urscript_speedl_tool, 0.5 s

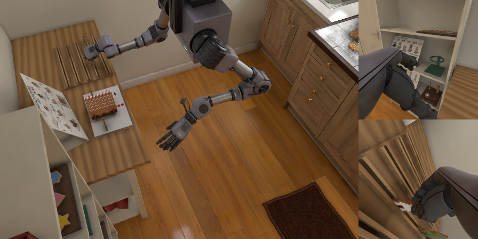R -577 1344 1462, -21 84 51, -92 1 -40, 2, tips 15 37 123, 21 54 125, 5 55 123, -11 40 62, -27 38 56. L -79 1181 756, -69 72 2, 29 25 92, 96, tips 15 12 123, 26 -105 124, 5 -106 125, -16 -106 122, -40 -102 103. Base. Camera 1425, -1 81 58, 100 1 0

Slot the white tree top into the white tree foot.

speedl(in_tool([-0.022, 0.001, -0.044, -0.03, 0.00, -0.03]), a=5) # right
rq_move(255) # right
set_thumb([-0.001, 0.002, -0.001]) # right
set_index([0.000, 0.000, 0.000]) # right
set_middle([0.000, 0.000, 0.000]) # right
set_ring([0.000, 0.001, -0.008]) # right
set_little([0.000, 0.001, -0.004]) # right
speedl(in_tool([0.000, 0.000, 0.000, 0.00, 0.00, 0.00]), a=5) # left
rq_move(0) # left
set_thumb([0.000, 0.000, 0.000]) # left
set_index([0.000, 0.000, 0.000]) # left
set_middle([0.000, 0.000, 0.000]) # left
set_ring([0.000, 0.000, 0.000]) # left
set_little([0.000, 0.000, 0.000]) # left
set_base([0.000, 0.000, 0.000])
